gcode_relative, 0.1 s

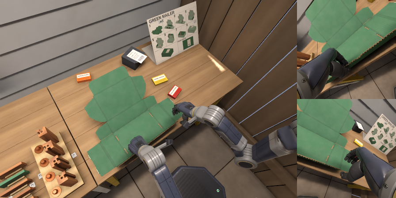R 453 -62 110, 2 8 -100, 98 -22 0, 42, tips 15 18 124, 21 76 126, 4 75 125, -12 75 122, -28 78 109. L 472 176 46, -6 1 -100, -99 15 6, 0, tips 14 -39 124, 17 -52 125, 4 -52 124, -13 -50 122, -28 -50 110. Base. Camera 330 335 896, 33 -39 -86, -67 -74 7

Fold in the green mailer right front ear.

T1 G91 G1 X0.3 Y0.4 Z-1.5 A0.0 B0.0 C0.0 S42.0
T2 G91 G1 X0.5 Y-0.6 Z-0.5 A0.4 B2.2 C0.4 S0.0
